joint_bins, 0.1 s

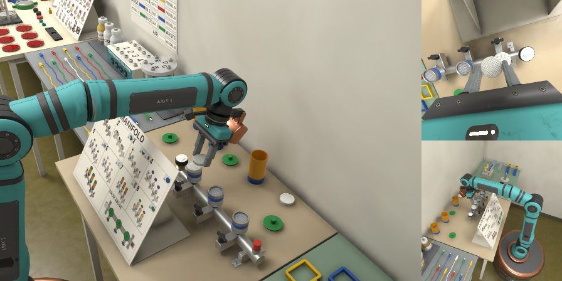R joints 51 6 91 -1 101 -6, 429 -465 169, -22 23 -95, 71 70 0, 45. Base. Camera -437 -614 901, 79 12 -61, 19 -98 5

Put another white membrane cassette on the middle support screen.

134 129 128 126 126 122 97 128 128 128
